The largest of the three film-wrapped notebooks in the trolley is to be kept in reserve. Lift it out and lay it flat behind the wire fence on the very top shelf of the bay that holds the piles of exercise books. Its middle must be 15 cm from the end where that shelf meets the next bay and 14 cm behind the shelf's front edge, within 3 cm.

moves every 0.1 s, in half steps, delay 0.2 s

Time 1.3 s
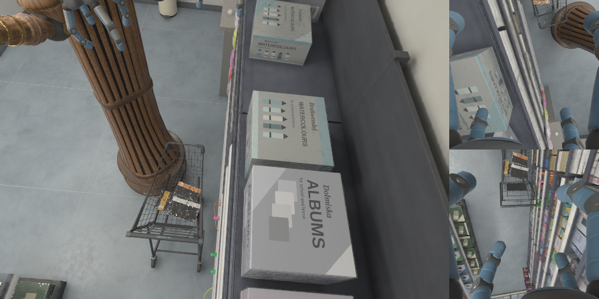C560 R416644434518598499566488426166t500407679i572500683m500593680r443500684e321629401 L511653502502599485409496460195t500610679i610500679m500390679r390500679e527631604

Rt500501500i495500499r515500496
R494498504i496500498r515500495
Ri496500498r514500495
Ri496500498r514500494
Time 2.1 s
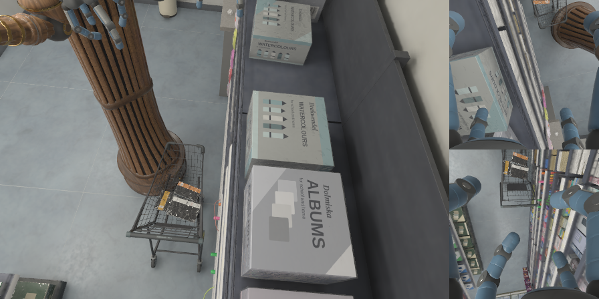C560 R416644435518598499566488426155t500412679i561500679m500587679r477500675e321629401 L511653502502599485409496460195t500610679i610500679m500390679r390500679e527631604

R504546496500506498500r511500493 L490500514
R508574494502510498500r510500494 L487500516500498498500
R514596492502512496500r509500494 L487500516500498496500
R514604490502514496500r509500494e487548480 L487500516
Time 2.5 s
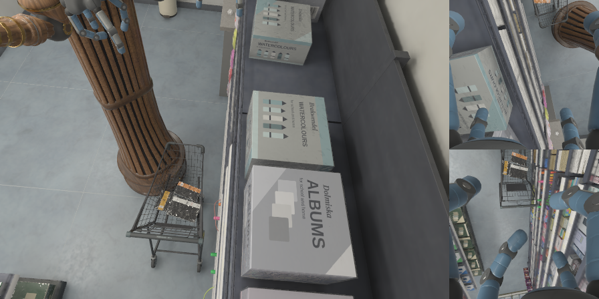C560 R417649434518598499564487424155t500412679i560500679m500587679r494500664e320631399 L511653503503599485409497460195t500610679i610500679m500390679r390500679e527631605

R514604488502514496500r509500494e485546482 L489498516500500498500
R516602491502512494500r508500494e489550482 L489500516500500498500
R516602491500512494500r508500494 L489500516500498498500
R514604490500514496500r508500494 L489500516500498496500
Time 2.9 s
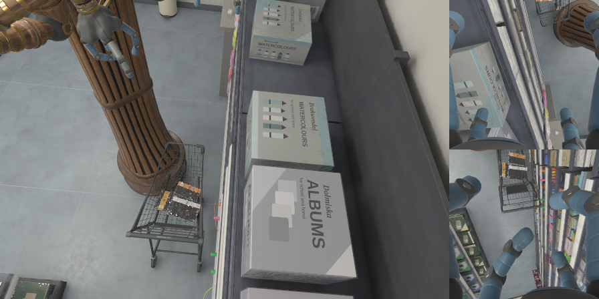C560 R420669432520598499556487418155t500412679i560500679m500587679r504500658e317641395 L509654506505599485409499459195t500610679i610500679m500390679r390500679e526631608

R516604493502514496500r508500494 L489500518
R516604491502512494500r506500495e499552484 L489500518502500498500
R516604491502512494500e498552486 L489502516502500498500
R514604490500514494500e502554486 L488502514500498496500
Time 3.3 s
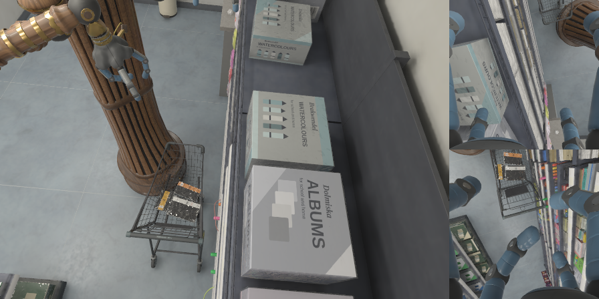C560 R425695429522597498546487412155t500412679i560500679m500587679r515500650e317652391 L507654509508598484409501458195t500610679i610500679m500390679r390500679e524631611

R514604490500514494500e504558486 L489500516
R516602491500514494500e508560486 L489500518500498498500
R516604491502512496500e512558488 L489502518
R516604491502512496500 L489502516500500496500
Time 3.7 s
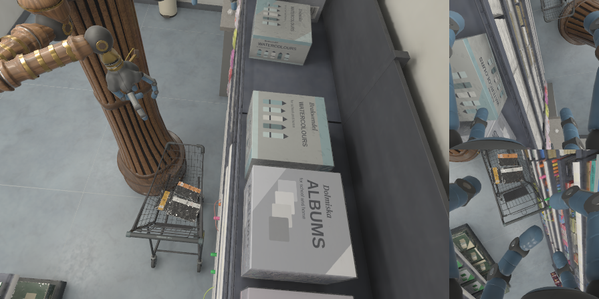C560 R430719427525597496537487408155t500413679i560500679m500587679r518500647e317664388 L506654512511598485410503457195t500610679i610500679m500390679r390500679e523631613

R516604491500514494500 L492502514
R516604491500514494500e516568495 L489500516502498496500
R516604489500514496500e514566494 L489500516e496498498
R516602489500514496500e514572496 L489502516500498498500e496496508
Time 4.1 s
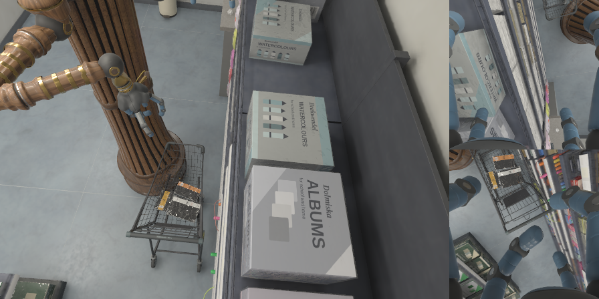C560 R434743424527596495527488404155t500413679i560500679m500587679r518500647e319678386 L504655516513598485410505457195t500610679i610500679m500390679r390500679e522631616

R516604489500514494500e510572500 L489502516500498496500
R516606491500514494500 L489502518
R516604491500512496500 L489502516500498498500
R518604491500512496500e514574508 L489502516500498496500
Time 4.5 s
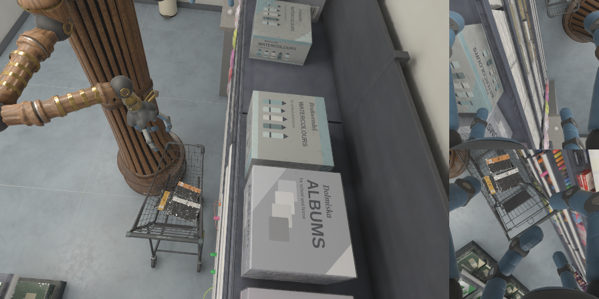C560 R438763422529596494517488402155t500413679i560500679m500587679r518500647e322693385 L503655518515598486411508455195t500610679i610500679m500390679r390500679e520630619

R518604489500514496500e514574512 L491504516
R516604489500514496500e511578516 L491502516500500498500
R516606489500514496500e507578518 L489502516500498496500
R516606489500514494500e511576522 L489502516502498496500
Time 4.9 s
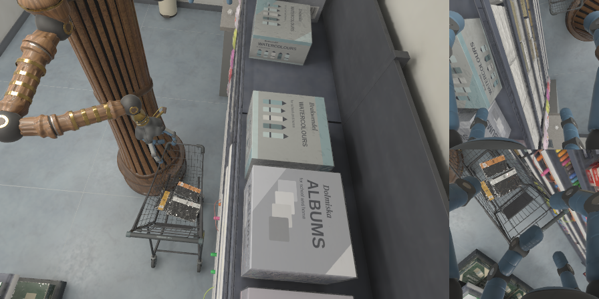C560 R443790419531595492506489401155t500413679i560500679m500587679r519500647e325710387 L501656522518597486412510454195t500610679i610500679m500390679r390500679e519631622

R516604489500514494500e511572524 L490502514502498496500
R516604489500514496500e513574528 L490504514500498496500
R516606489500514496500e515574530 L489504516500498496500
R516606489500514496500e515570532 L491504516
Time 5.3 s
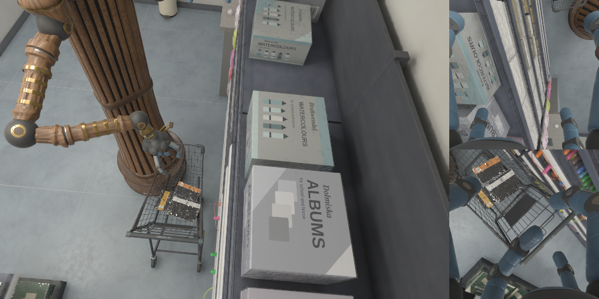C560 R448814417533594490495491401155t500412679i560500679m500587679r519500647e327726392 L500657525521597487413513453195t500610679i610500679m500390679r390500679e517630624

R516604489500514496500e517570537 L491502516500498498500
R518604489500514494500e519568539 L491504516500498496500
R516606489500512494500e521564539 L489504516502498496500
R514606486500512496500e525562541 L490502514502498496500
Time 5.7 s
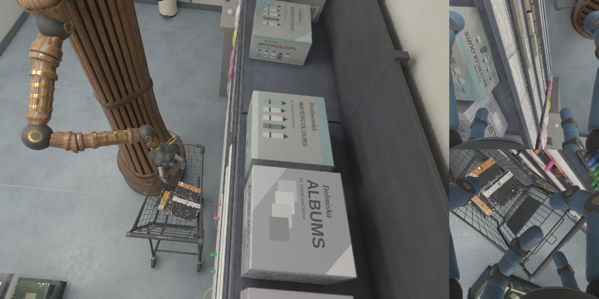C560 R451834414533593488486492401155t500412679i560500679m500587679r519500647e331742399 L499658528524596487413515452195t500610679i610500679m500390679r390500679e516631627

R516606487500514496500e529562545 L490504514500498496500
R516604489500514494500e533560547 L490504514500498496500
R516604489500514494500e534556549 L490504514500498496500
R516604487500514496500e540554551 L489504516502498496500
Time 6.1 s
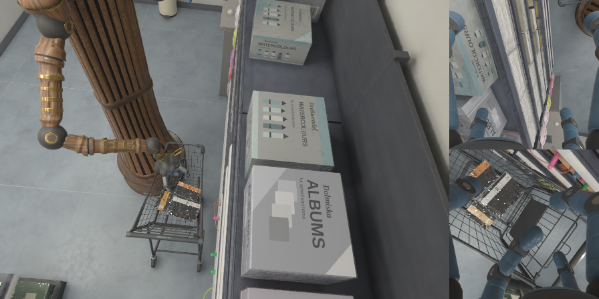C560 R457861411535593485475494403155t500413679i560500679m500587679r519500647e337756408 L498659531527595488415518451195t500610679i610500679m500390679r390500679e514631629

R514602486498514496500e546550551 L491504516502498496500
R510582490498512496500e541540543 L492504514
R506556492498508496500e531528533 L492504512500498498500
R502530494 L492502508
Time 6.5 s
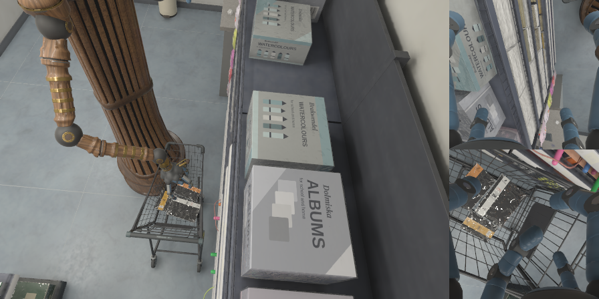C560 R461882409535592483466496406155t500413679i560500679m500587679r519500647e346767419 L497660534530595489416521450195t500610679i610500679m500390679r390500679e513631631

hold
hold
hold
hold
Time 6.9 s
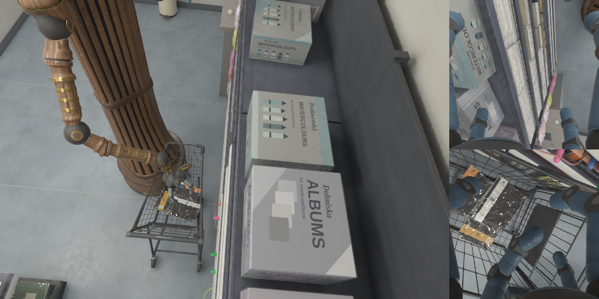C560 R463893408536591481461496408155t500412679i560500679m500587679r519500647e350771423 L496661536532594489417522449195t500610679i610500679m500390679r390500679e512631633

hold
L494498502
R498498500 L492496502
L492496502
